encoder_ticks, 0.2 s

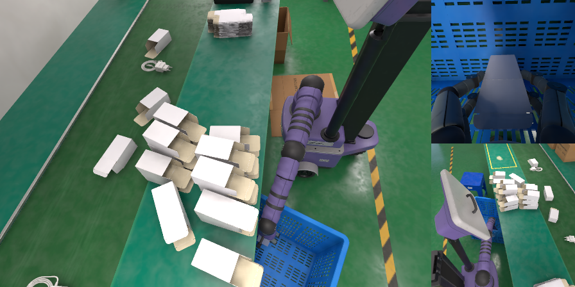R joints -79 88 -7 39 8 57 93, 204 628 134, -2 -6 -100, 94 -33 0, 59, tips 18 -38 146, 18 37 147, -18 37 146, -18 -38 146. Torso joints 23. Camera 252 905 1453, 20 -51 -84, -97 -19 -12
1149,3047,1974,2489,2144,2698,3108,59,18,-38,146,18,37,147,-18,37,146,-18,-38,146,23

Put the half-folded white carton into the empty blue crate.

1149,3045,1974,2494,2144,2695,3107,44,18,-33,146,18,30,146,-18,31,146,-18,-31,145,23
